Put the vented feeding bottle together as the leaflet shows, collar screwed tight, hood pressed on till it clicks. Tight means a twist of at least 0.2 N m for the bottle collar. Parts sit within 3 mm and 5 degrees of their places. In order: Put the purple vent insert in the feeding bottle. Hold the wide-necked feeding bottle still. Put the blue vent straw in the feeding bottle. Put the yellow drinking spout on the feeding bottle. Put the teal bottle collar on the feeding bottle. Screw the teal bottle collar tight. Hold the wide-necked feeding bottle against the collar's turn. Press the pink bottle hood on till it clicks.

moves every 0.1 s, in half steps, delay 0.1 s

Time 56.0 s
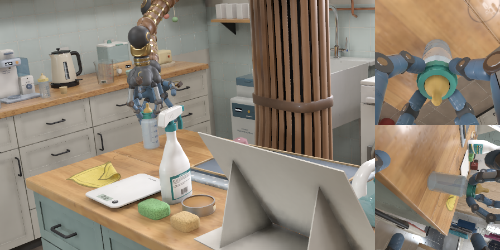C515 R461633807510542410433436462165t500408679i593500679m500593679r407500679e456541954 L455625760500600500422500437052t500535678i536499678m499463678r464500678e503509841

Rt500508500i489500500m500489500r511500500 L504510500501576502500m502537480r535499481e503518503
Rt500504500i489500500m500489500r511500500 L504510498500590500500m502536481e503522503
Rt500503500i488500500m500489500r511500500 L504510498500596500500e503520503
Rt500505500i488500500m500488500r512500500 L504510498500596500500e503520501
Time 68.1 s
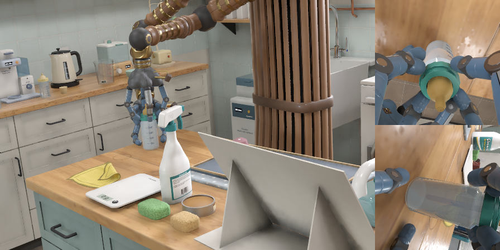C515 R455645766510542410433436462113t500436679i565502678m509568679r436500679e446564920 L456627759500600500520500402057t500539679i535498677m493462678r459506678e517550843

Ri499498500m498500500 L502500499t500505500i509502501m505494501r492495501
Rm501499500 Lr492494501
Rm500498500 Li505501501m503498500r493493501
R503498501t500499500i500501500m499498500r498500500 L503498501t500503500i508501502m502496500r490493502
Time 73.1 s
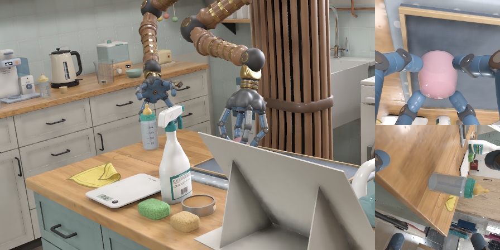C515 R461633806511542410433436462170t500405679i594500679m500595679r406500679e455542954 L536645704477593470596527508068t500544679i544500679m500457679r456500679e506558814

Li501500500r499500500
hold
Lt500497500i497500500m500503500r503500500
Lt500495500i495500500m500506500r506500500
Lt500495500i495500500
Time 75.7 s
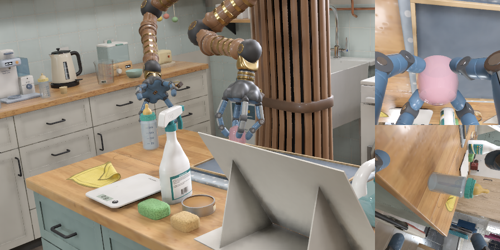C515 R461633806511542410433436462170t500405679i594500679m500595679r406500679e455542954 L531632707477593472597525502052t500537678i536500678m501465678r464500678e512560825

L422428551504522498500e496448554
L414442557505526502500e501452555
L409450562503530503500e510456555
L406458563503530503500e515460557
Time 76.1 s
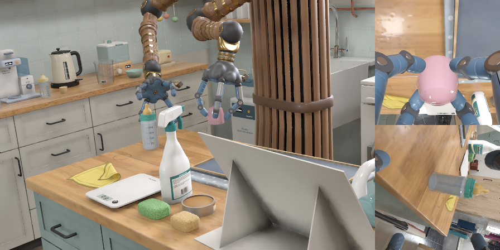C515 R461633806511542410433436462170t500405679i594500679m500595679r406500679e455542954 L512618720472594479596525484052t500537678i536500678m501465678r464500678e513550837

L404464564502530504500e520464557
L404468564499530503500e525468555
L405470566499530503500e525472550
L403472567500528504500e522472543
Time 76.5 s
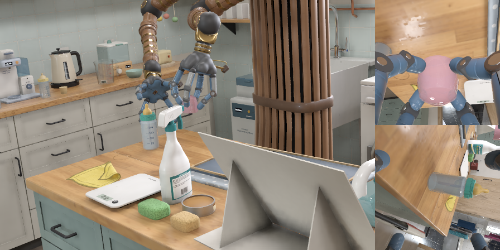C515 R461633806511542410433436462170t500405679i594500679m500595679r406500679e455542954 L491611735468593485590525464052t500537678i536500678m501465678r464500678e518542849

L402476565502528504500e515474533
L402476565502526504500e513476527
L404478564501524502500e512476525
L411482561498518501500e512480521
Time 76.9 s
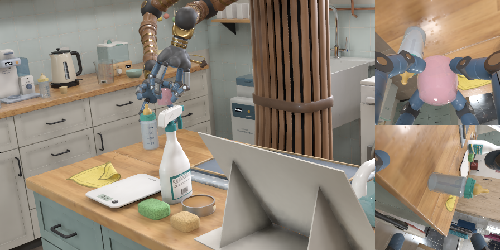C515 R461633806510542410433436462170t500405679i594500679m500595679r406500679e455542954 L468606750464593493580526447052t500537678i536500678m501465678r464500678e521537855

L427488551498514501500t500482492m498523490e510486517
L452498535
L474514521499504503500
L492536506
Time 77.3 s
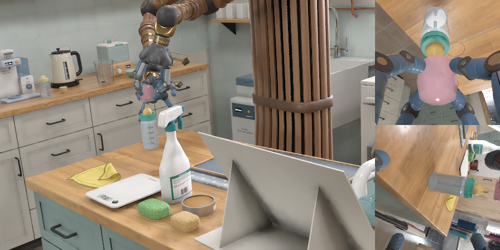C515 R461633806510542410433436462170t500405679i594500679m500595679r406500679e455542954 L456606759464593494577526441052t500537678i536500678m500465678r464500678e523536858

L502550499
L504544498e503518492
L504530500
L503514501
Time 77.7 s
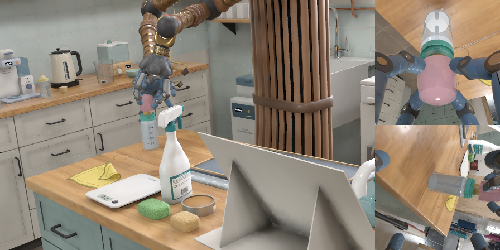C515 R461633806510542410433436462170t500405679i594500679m500595679r406500679e455542954 L456616759464593494576526441053t500537678i536500678m500464678r464500678e525541857

L503502501500500500500
Li474501487r525501489
L504498498
L505500497500500504500t500476488i468501482m499531484r532501484
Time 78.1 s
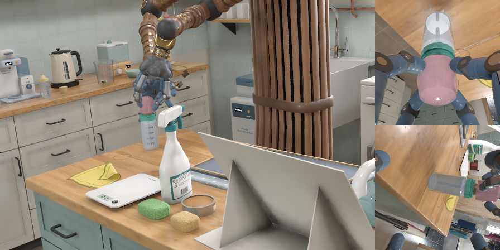C515 R461633806510542410433436462170t500405679i594500679m500595679r406500679e455542954 L456616759464593494576526441054t500537678i536500678m500464678r463501678e525541857

L511502499498500514500t500472485i463501478m499537480r538501479
L514506502496500520500i462501478
L512506501498500514500
L506506499
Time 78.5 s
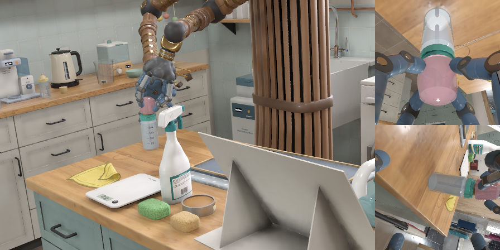C515 R461633806511542410433436462170t500405679i594500679m500595679r406500679e455542954 L457617759454589492573533440053t500537678i536500678m500464678r463501678e530545859

L501504497
L499504498499500498500
L499504498500500496500
L497502499503500492500
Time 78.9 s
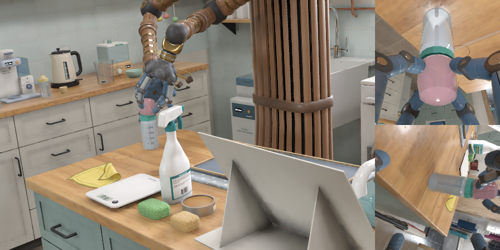C515 R461633806511542410433436462170t500405679i594500679m500595679r406500679e455542954 L457618759455589492574532440053t500537678i536500678m500464678r463501678e529545859

L497502499503500488500
L497504499501500488500e480484490
L499506498501500488500
L500506500500500491500
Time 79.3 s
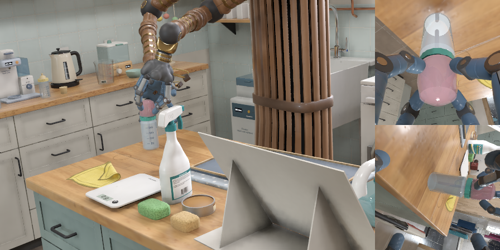C515 R461633806510542410433436462170t500405679i594500679m500595679r406500679e455542954 L456620759463593494576526441053t500537678i536500678m500464678r463501678e525542856

hold
hold
L504504498
L502510499
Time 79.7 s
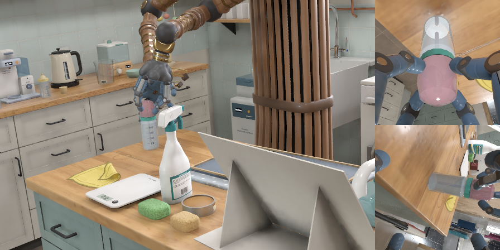C515 R461633806510542410433436462170t500405679i594500679m500595679r406500679e455542954 L456620759465594494577524441053t500537678i536499678m500464678r463500678e525542856

L502516499
L502518499
L499520498i463503479m501538480r538500479
L499520498t500474487i464501480m501539478r539500478
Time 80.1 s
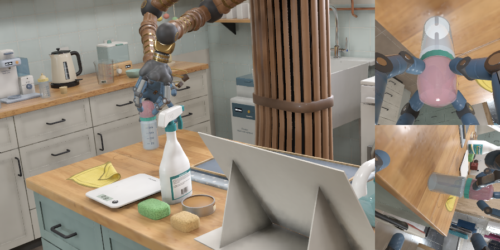C515 R462633806510542410433436462170t500405679i594500679m500595679r406500679e455542953 L456621759465594493577524441053t500536677i536499677m499463678r463500678e525543856

L501518497
L502512499
L502504499
L504498498
L504492500
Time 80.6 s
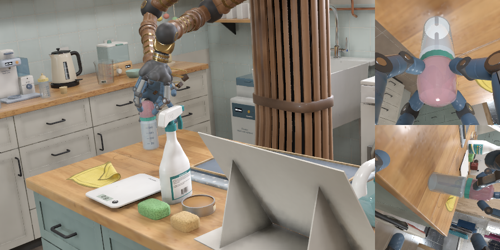C515 R461633806511542410433436462170t500405679i594500679m500595679r406500679e455542953 L456620758466594494577524441053t500536678i536499678m500463678r463500678e525543856

L504492500501500502500
hold
Lt500473486i463500478m499539478
hold
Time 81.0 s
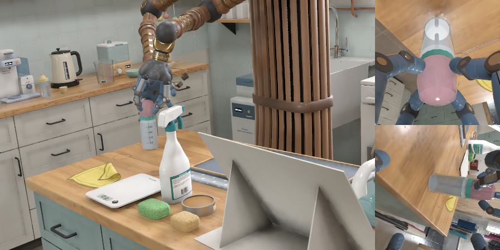C515 R461633806510542410433436462170t500405679i594500679m500595679r406500679e455542954 L456619759465594494577525441053t500536678i536499678m500464678r464500678e525543856

hold
L502502499
L502504499t500478490i469500484m499532484r532500484
Lt500491496i487500495m500513495r513500495
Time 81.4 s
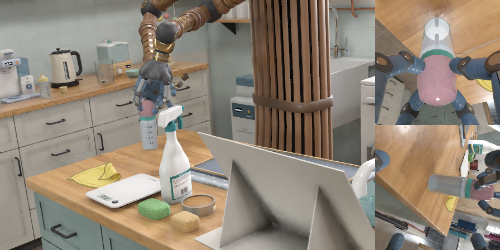C515 R461633806510542410433436462170t500405679i594500679m500595679r406500679e455542954 L456620758465594494577525441053t500536678i536499678m500464678r463500678e525543856

L504500500t500501500i501500500m500500501r500500501
Lt500501500m500499500r499500500
Lt500501500i501500500m500499500r499500500
Lt500502499i501500499m500499499r499500499
Lt500505500i505500500m500495500r495500500
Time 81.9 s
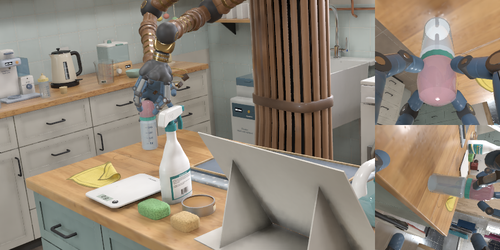C515 R461633806510542410433436462170t500405679i594500679m500595679r406500679e455542954 L456620759465593494577525441059t500539678i539499678m500461679r461500679e525543856

Lt500509500i510501500m500490499r491500499
Lt500507501m500492500r492500500
Li505501501m500496500
L504496498t500503500i503500500m500497500r497500500e495492498
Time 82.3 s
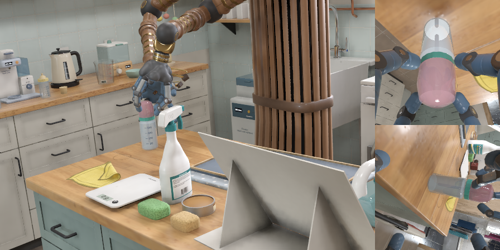C515 R461633806511542410433436462170t500405679i594500679m500595679r406500679e455542954 L456620759465594494577525441075t500547679i547500678m500452679r453500678e525543856

L504480500t500508500i507500500m500493500r492500500e494486501
L507462501t500512500i512500500m500488500r488500500e494478505
L512448501e494474507
L516440501m500494500e495470509
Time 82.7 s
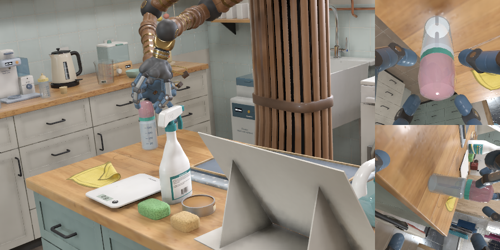C515 R461633806511542410433436462170t500405679i594500679m500595679r406500679e455542954 L457615759465594494577525441094t500557679i556500679m500444679r444500679e524539857

L528442504i502500500e501472513
L545448506e508476518
L556452507
L561460509e524504518
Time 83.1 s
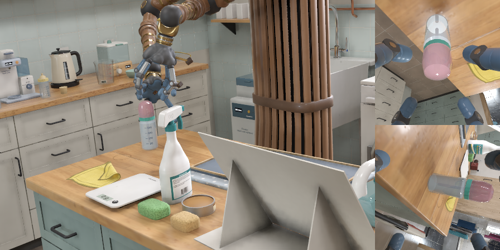C515 R461633806511542410433436462170t500405679i594500679m500595679r406500679e455542954 L463603760465593494577525441100t500560679i559500679m500440679r440500679e526534862

L550468508e522510514
L536478506
L521490502
hold
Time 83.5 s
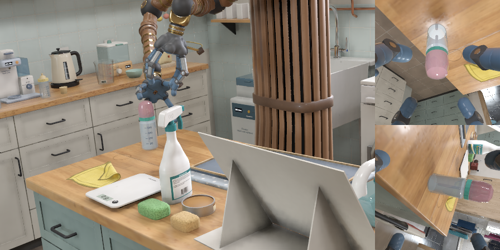C515 R461633806510542410433436462170t500405679i594500679m500595679r406500679e455542954 L473596762465593494577525441100t500560679i559500679m500440679r440500679e530535864

hold
hold
hold
hold
